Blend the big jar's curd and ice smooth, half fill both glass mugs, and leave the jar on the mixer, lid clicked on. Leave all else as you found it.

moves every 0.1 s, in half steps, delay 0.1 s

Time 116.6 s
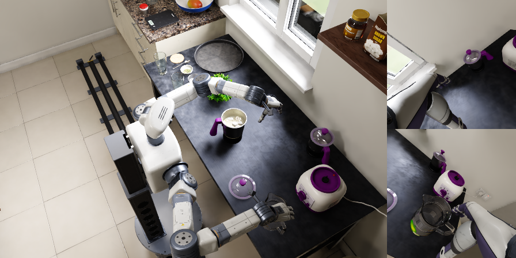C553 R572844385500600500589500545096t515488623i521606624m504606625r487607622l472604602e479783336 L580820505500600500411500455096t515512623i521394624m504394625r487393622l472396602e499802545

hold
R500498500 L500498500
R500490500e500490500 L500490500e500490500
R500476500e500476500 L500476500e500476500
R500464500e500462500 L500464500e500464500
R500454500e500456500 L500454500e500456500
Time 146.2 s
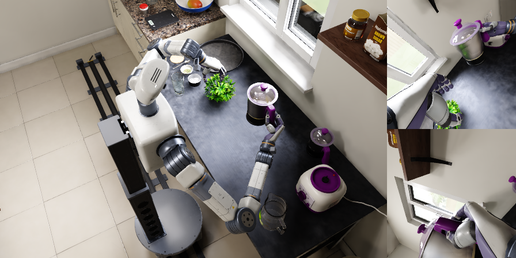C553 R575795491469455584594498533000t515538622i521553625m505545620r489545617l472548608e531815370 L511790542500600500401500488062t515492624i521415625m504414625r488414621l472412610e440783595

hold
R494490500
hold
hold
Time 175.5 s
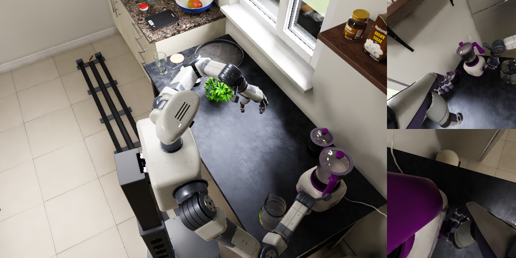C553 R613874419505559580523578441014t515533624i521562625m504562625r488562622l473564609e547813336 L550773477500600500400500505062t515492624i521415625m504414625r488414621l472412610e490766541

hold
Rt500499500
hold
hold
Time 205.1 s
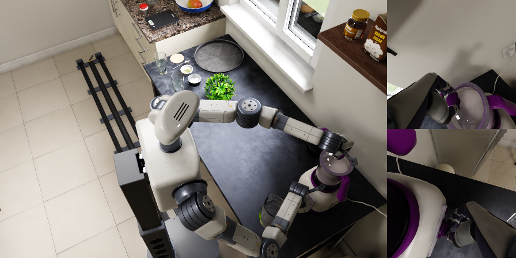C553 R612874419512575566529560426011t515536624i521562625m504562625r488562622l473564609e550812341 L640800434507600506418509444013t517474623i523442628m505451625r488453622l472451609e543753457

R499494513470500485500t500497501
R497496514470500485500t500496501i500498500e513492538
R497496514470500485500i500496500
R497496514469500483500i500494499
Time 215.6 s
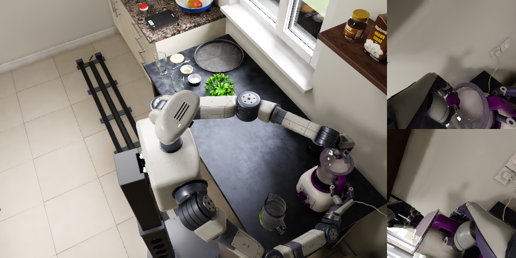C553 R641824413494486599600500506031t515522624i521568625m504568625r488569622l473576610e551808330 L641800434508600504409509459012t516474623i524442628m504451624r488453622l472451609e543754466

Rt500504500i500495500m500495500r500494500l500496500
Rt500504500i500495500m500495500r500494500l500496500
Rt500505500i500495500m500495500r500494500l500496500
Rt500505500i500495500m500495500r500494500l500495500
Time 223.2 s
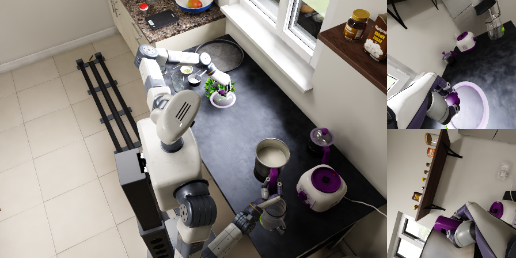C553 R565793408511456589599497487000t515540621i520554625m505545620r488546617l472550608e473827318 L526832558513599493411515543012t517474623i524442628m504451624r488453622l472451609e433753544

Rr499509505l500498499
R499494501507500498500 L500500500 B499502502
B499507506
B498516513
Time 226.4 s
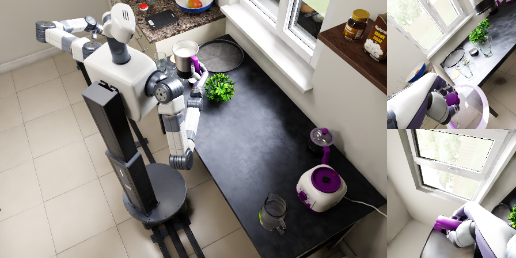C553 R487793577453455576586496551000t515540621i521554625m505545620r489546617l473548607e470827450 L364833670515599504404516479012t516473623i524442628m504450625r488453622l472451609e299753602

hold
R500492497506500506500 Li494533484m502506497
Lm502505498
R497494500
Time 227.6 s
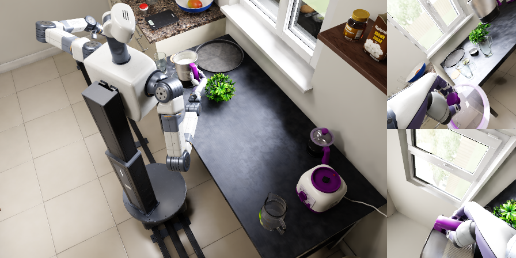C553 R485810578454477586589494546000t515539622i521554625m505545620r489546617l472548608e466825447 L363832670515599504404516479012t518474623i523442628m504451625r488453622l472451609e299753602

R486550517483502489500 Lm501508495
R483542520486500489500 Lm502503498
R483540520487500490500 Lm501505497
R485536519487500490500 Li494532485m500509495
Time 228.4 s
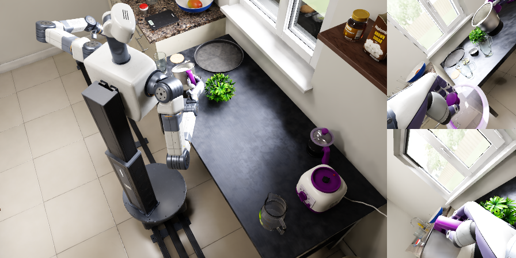C553 R481827585454502589588492546000t515539622i521554625m505545620r489547618l472548608e466827451 L364832670515599504404516479012t516473623i524442628m503451624r488453622l472451609e299753602

R499498499501500501500 Li494532485m501507496
hold
hold
hold
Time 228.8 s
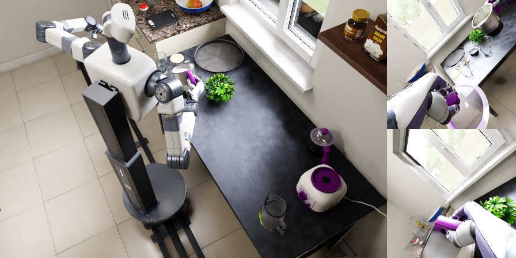C553 R480828585454503588588492547000t515539622i521554625m505545620r489547618l472548608e466828451 L364832670515599504404516479012t516474623i524442628m503451625r488453622l472451609e299753602

hold
R497494497
R496492496
R496490496
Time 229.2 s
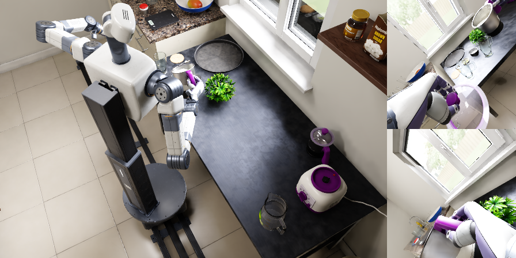C553 R480828585454503588588492547000t515539622i521554625m505545620r489547618l472548608e466827451 L364832671515599504404516479012t516474623i524442628m503451624r488453622l472451609e299753602

R497492497503500500500
hold
hold
hold
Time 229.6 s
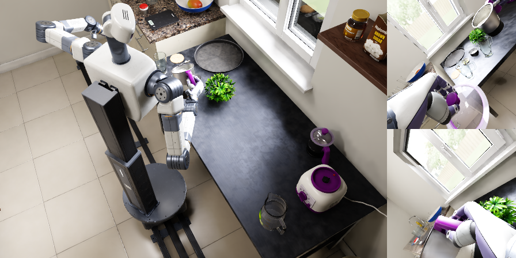C553 R480828585454504588588492547000t515539622i521554625m505545620r489547618l472548608e466827451 L364832670515599504404516479012t516474623i524442628m503451624r488453622l472451609e299753602

hold
hold
hold
hold
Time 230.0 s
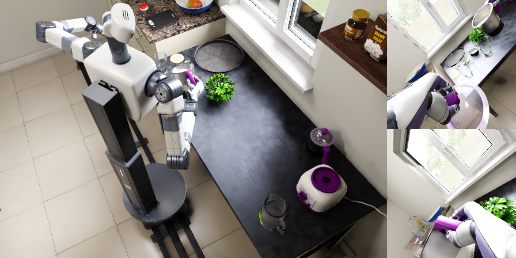C553 R480828585454504588588492547000t515539622i521554625m505545620r489547618l472548608e466827451 L364832670515599504404516479012t516474623i524442628m503451624r488453622l472451609e299753602

hold
R497496497500500503500
R497498497497502500500
R496500499496502499500
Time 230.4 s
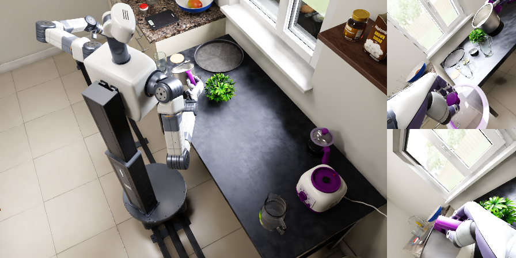C553 R480828585454505588588492547000t515539622i521553625m505545620r489547618l472548608e466827451 L364832671515599504404516479012t516474623i524442628m503451624r488453622l472451609e299753602

R494498503494500497500t504532484i497471483r498513507l502499499
R494498506493500496500
R496498507493500496500
R494498509491500494500i498473485l501498500
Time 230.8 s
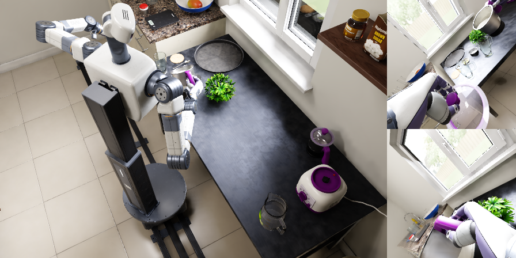C553 R479829586455512588588492547000t515539622i521553624m505545620r489547618l473548607e467827451 L364832670515599504404516479012t516474623i524442628m503451624r488453622l472451609e299753602

R493494507491500494500
R493492507491500494500
R493492504491500494500i498471483l501499500e516502507
R496490504494500494500
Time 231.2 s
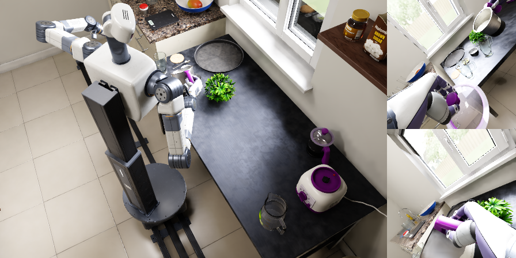C553 R478830588455521587588492547000t515539622i520553624m505545620r489547618l472547608e468828452 L364832670515599504404516479012t516474623i524442628m503451624r488453622l472451609e299753602

R497488503494500494500
R497488503496500496500i498473485l501499499
R496488501494500497500
hold
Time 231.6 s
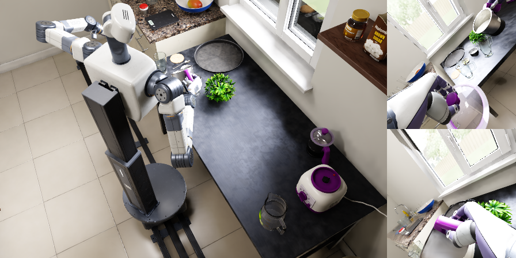C553 R478829589456528586588491548000t515539622i521553624m505545620r489547618l472548608e471829454 L364832670515599504404516479012t516474623i524442628m503451624r488453622l472451609e298753602

hold
hold
hold
R497494500501498499500
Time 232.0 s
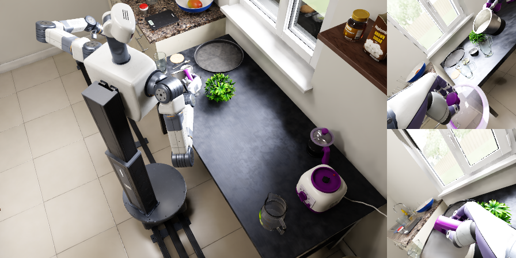C553 R477829589456529585588492548000t515539622i521553624m505545620r489547618l472548607e472829454 L364832670515599504404516479012t516474623i524442628m503451624r488453622l472451609e298753602

R496492501497498497500
R497490503497498497500
R499490501497500497500
hold
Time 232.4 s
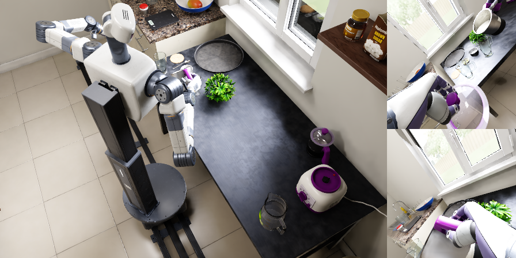C553 R477828589456532584587491549000t515539622i521553624m505545620r489547618l472548607e473829455 L364832670515599504404516479012t516474623i524442628m503451624r488453622l472451609e298753602

hold
hold
hold
R499492499
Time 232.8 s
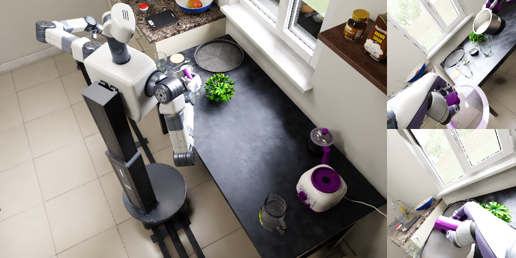C553 R477828589457533584587491549000t515539622i521553624m505545620r489547618l472548608e474829456 L363832670515599504404516479012t516474623i524442628m503451624r488453622l472451609e298753602

R499492499501502501500 Lt505463485i494533484
hold
hold
hold
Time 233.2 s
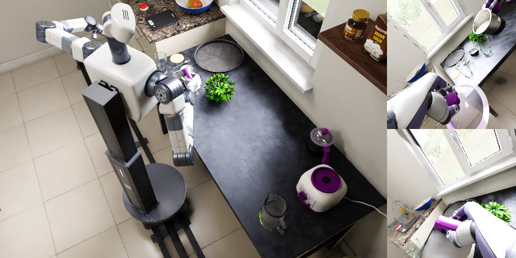C553 R477828590457534584587491548000t515539622i521553624m505545620r489547618l472548608e473829456 L363832670515599504404516479012t516474623i524442628m503451624r488453622l472451609e298753602

hold
hold
R499496496
hold
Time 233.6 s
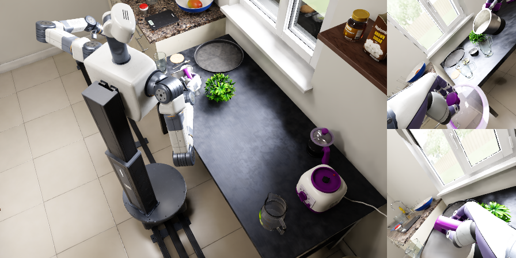C553 R477828590457534584587491548000t515539622i521553624m505545620r489547618l472548608e473829456 L364832670515599504404516479012t516473623i524442628m503451624r488453622l472451609e298753602

hold
hold
hold
hold
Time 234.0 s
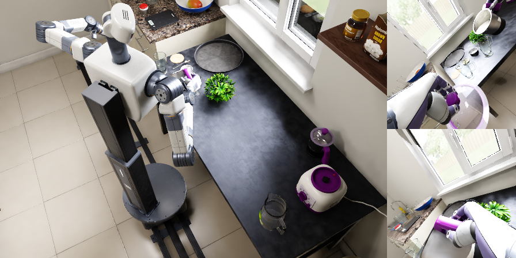C553 R477828589457534584587491548000t515539622i521553624m505545620r489547618l472548608e473829456 L364832670515599504404516479012t516473623i524442628m503451624r488453622l472451609e298753602

R500492497503498503500
hold
hold
R500494497503500500500
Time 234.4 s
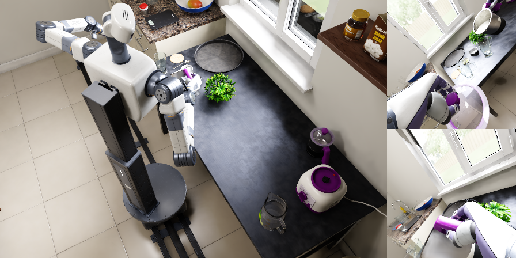C553 R477828589456533584587492549000t515539622i521553624m505545620r489547618l472548608e474829455 L364832670515599504404516479012t516473623i524442628m503451624r488453622l472451609e298753602

hold
hold
hold
hold
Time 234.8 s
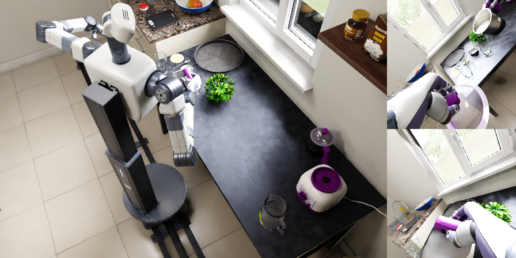C553 R477828589457533584587491549000t515539622i521553624m505545620r489547618l472548608e474829455 L363832670515599504404516479012t516473623i524442628m503451624r488453622l472451609e298753602

R501494496507500504500
R503494491511500506500
R504494490514500508500
R503494489514500508500
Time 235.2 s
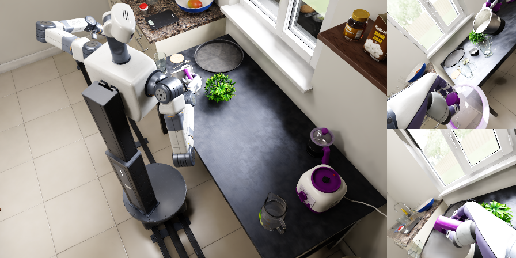C553 R478828589456529585587491548000t515539622i521553624m505545620r489547618l472548608e473829455 L364832671515599504404516479012t516473623i524442628m503451624r488453622l472451609e298753602

R503492491
hold
hold
R499494499503500503500
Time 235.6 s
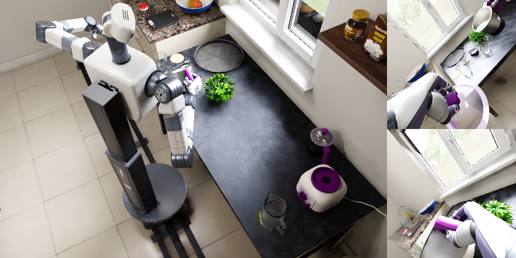C553 R478827588455524586587491548000t515539622i521553624m505545620r489547618l472548608e471828453 L364832670515599504404516479012t516473623i524442628m503451624r488453622l472451609e298753602

hold
hold
hold
hold
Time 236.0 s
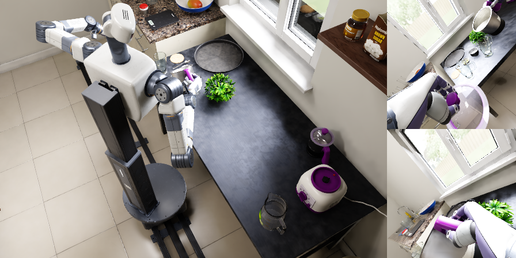C553 R478827588455524586587492548000t515539622i521553624m505545620r489547618l472548608e471828453 L363832670515599504404516479012t516473623i524442628m503451624r488453622l472451609e298753602

hold
hold
hold
hold
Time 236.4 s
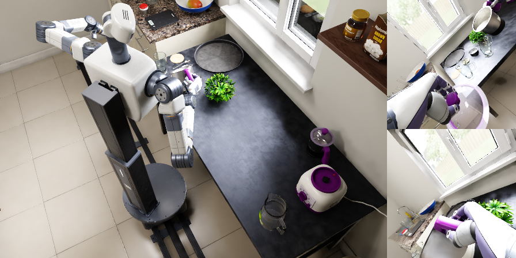C553 R478827588455524586587492548000t515539622i521553624m505545620r489547618l472548608e471828453 L364832670515599504404516479012t516473623i524442628m503451624r488453622l472451609e298753602

hold
hold
hold
hold
